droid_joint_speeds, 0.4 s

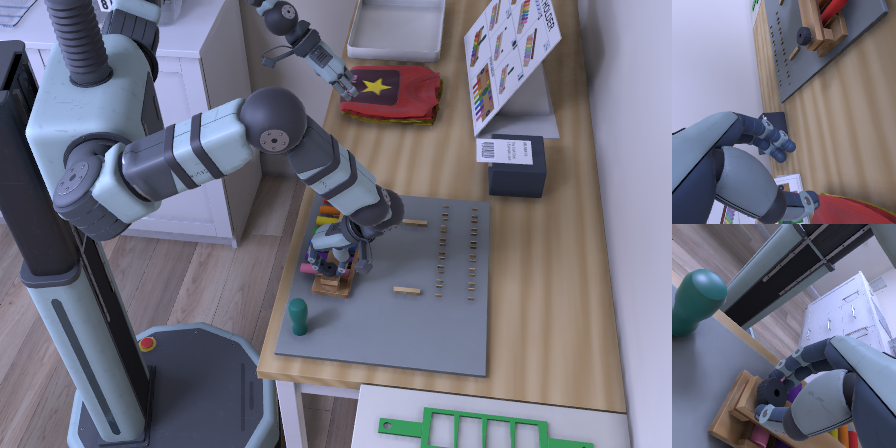R joints 120 1 2 92 -31 -58 -131, 411 -134 853, 0 3 -100, -88 47 1, 20, tips 13 22 104, 20 56 105, 5 55 105, -8 36 46. L joints 152 74 17 125 26 9 -121, 479 306 932, 46 26 -85, -50 87 0, 40, tips 13 -13 104, 20 -66 106, 5 -66 105, -8 -34 55. Torso joints 710. Base. Camera 379 -1062 1908, 4 70 -71, 100 -9 -4

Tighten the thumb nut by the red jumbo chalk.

[-0.04, 0.00, 0.00, -0.03, 0.00, 0.01, 0.00, 0.93, 0.000, 0.000, 0.000, 0.000, 0.000, 0.000, 0.000, 0.000, 0.000, 0.000, 0.000, 0.000, -0.01, -0.01, 0.00, -0.01, -0.01, 0.00, 0.00, 0.50, 0.000, 0.000, 0.000, 0.000, 0.000, 0.000, 0.000, 0.000, 0.000, 0.000, 0.000, 0.000, 0.000, 0.000, 0.000, 0.000]
